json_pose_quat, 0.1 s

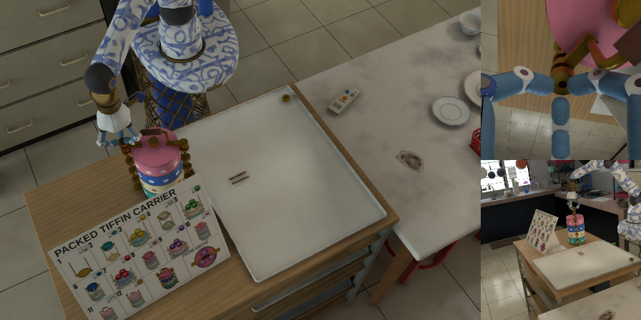R 421 -334 259, 0 0 -100, 97 -26 0, 16, tips 0 -16 133, 14 8 132, -14 8 132. Base. Camera 1308 -420 1419, -49 25 -84, 46 89 -1
{"arm": {"position": [0.421, -0.334, 0.259], "rotation": [0.002, 0.793, 0.609, 0.002], "gripper": 0.016, "thumb": [0.000, -0.016, 0.133], "index": [0.014, 0.008, 0.132], "middle": [-0.014, 0.008, 0.132]}, "base": [0.000, 0.000, 0.000]}

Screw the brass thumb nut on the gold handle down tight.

{"arm": {"position": [0.421, -0.333, 0.255], "rotation": [0.001, 0.795, 0.607, 0.002], "index": [0.014, 0.008, 0.133]}}
